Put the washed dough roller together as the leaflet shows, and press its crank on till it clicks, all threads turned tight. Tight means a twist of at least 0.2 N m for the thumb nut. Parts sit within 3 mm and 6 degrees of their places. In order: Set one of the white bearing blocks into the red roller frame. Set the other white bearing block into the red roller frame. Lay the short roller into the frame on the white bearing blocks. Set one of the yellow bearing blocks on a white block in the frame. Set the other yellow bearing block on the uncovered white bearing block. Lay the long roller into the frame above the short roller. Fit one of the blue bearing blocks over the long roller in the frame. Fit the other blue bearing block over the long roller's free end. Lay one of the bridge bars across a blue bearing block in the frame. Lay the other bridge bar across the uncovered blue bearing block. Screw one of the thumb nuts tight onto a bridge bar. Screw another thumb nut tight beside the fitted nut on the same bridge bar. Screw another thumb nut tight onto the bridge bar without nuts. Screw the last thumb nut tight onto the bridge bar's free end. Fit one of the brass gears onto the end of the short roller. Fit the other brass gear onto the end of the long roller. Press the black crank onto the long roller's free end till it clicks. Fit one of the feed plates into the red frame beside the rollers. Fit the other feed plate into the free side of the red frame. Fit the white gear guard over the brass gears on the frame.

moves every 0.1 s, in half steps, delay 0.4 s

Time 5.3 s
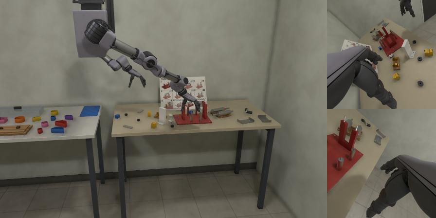C520 R550665703500600500599500512096t515488623i526605624m505606625r484606622l460602603e480568650 L450638765500600500401500488096t515512623i526395624m505394625r484394622l460398603e357554789

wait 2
R502502496502502499500
R507506492503506498500
R510508487506510495500
R513514480510516493500
R519514476510520490500
R518520467512522489500e485532486
R521520462516526485500e486528485
R527520453520528483500e483532480
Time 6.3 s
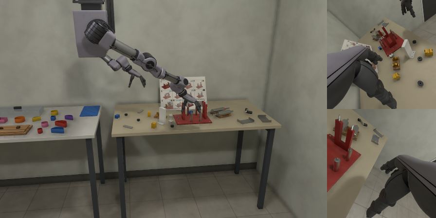C520 R552666701502600503600497507096t515488623i526605624m505606625r484606622l460602603e479570650 L450638765500600500401500488096t515512623i526395624m505394625r484394622l460398603e357554789

R525524439521530482500e471546474
R524526428525532479500e466552468
R524526412527532475500e460558463
R518526400527530475500
R511522390528528474500
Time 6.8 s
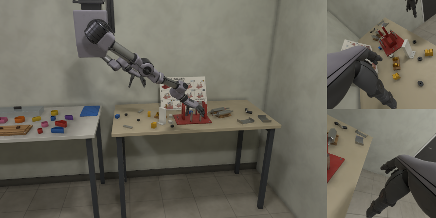C520 R558671692516598515598487484096t515488623i526605624m505606625r484606622l460602603e475578646 L450638765500600500401500488096t515512623i526395624m505394625r484394622l460398603e358554790

R501518384530526473500
R493512383530524473500
R483508376530520473500
R468504347524512472500
R451500300508500474500
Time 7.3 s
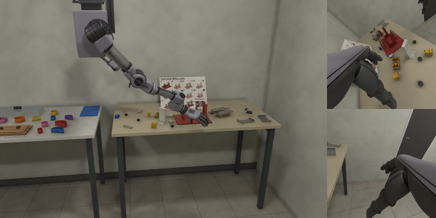C520 R564677668541586530586475455096t515488623i526605624m505606625r484606622l460602603e465592635 L450638765500600500401500488096t515512623i526395624m505394625r484394622l460398603e358554790

R431490255486488478500
R416474259472478486500e384524350
R410456291468470494500e385502351
R405442329467464502500e390482355
R403434363464462509500
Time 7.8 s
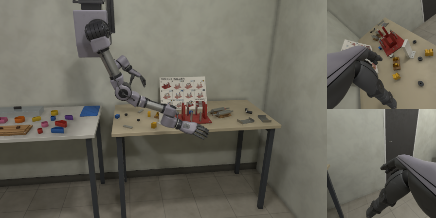C520 R557678627561569539575465443096t515488623i526605624m505606625r484606622l460602603e446606617 L450638765500600500401500488096t515512623i526395624m505394625r484394622l460398603e358554790

R404430394464460515500
R408430426467462519500
R411430451468462524500
R419438475469464525500
R425444493469466525500
